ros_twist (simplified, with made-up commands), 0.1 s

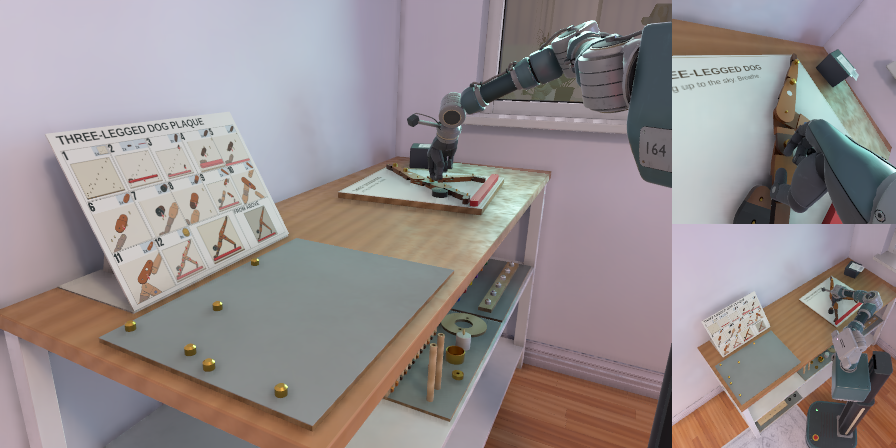R 63 -764 43, 4 15 -99, -22 -96 -15, 10, tips 18 28 107, 18 62 106, 7 44 74, -10 41 66, -22 38 59. Base. Camera 702 527 368, -24 -92 -31, -97 26 0

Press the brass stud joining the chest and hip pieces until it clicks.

twist: {linear: {x: 0.004, y: 0.005, z: 0.026}, angular: {x: 0.00, y: 0.00, z: 0.00}}
gripper: {position: 0.013}
thumb: {thumb_x: 0.000, thumb_y: 0.000, thumb_z: 0.000}
index: {index_x: -0.001, index_y: 0.015, index_z: 0.003}
middle: {middle_x: 0.000, middle_y: 0.000, middle_z: 0.000}
ring: {ring_x: 0.000, ring_y: 0.000, ring_z: 0.000}
little: {little_x: 0.000, little_y: 0.000, little_z: 0.000}
cmd_vel: {linear: {x: 0.000, y: 0.000}, angular: {z: 0.00}}
